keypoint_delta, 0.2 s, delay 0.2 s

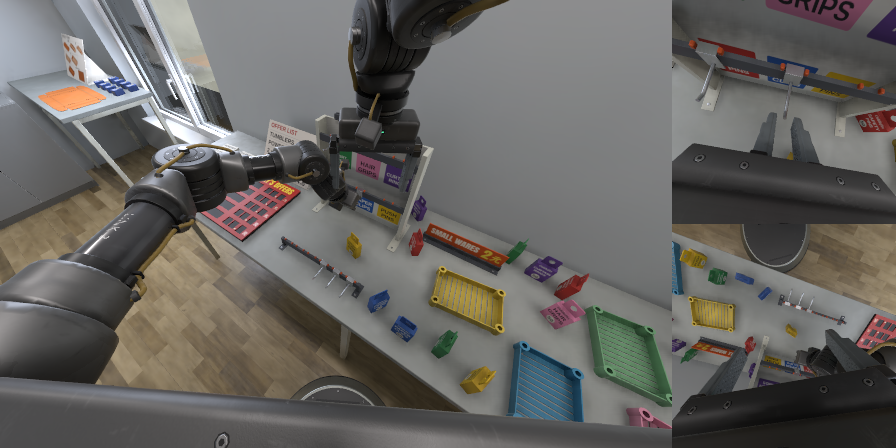R 61 258 325, 0 100 0, -100 0 6, 110. L 46 533 555, 33 82 48, 82 0 -57, 22. Base. Camera 691, 0 76 65, 100 0 0

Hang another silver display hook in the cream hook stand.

R499500500500499499500500499 L442521397503499499496499504 B500500500
